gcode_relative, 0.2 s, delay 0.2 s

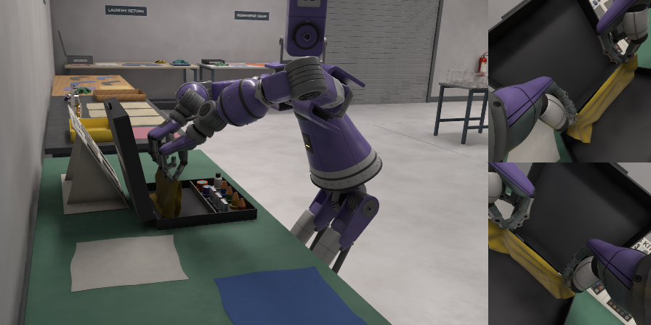R 570 -13 129, 9 2 -100, 97 21 9, 0, tips 17 40 123, 23 49 123, 8 47 126, -10 43 56. L 569 162 128, 8 -3 -100, -95 31 -9, 0, tips 17 -37 123, 23 -52 124, 8 -46 125, -10 -43 56. Base. Camera 843 1492 556, -34 -90 -27, -94 34 3

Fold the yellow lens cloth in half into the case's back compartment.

T1 G91 G1 X10.4 Y-0.3 Z15.5 A0.4 B-1.0 C1.7 S0.5
T2 G91 G1 X10.6 Y0.1 Z15.3 A-0.3 B-0.7 C-2.5 S0.0
